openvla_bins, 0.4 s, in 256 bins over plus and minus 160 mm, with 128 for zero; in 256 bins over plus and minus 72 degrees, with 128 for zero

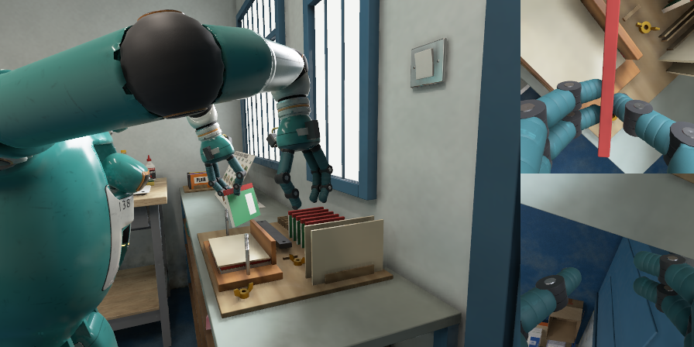R 86 43 542, 16 99 3, 77 -14 63, 41, tips 0 -30 145, 12 29 147, -12 29 147. L -71 45 764, 34 91 24, 86 -20 -46, 2, tips 0 10 145, 12 -10 146, -12 -10 146. Base. Camera 392, -4 -99 -15

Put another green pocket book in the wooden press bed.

128 128 127 121 60 112 56 128 134 128 128 123 128 128 123 128 114 144 128 128 193 132 0 128 128 128 128 128 128 128 128 128 128 128 128
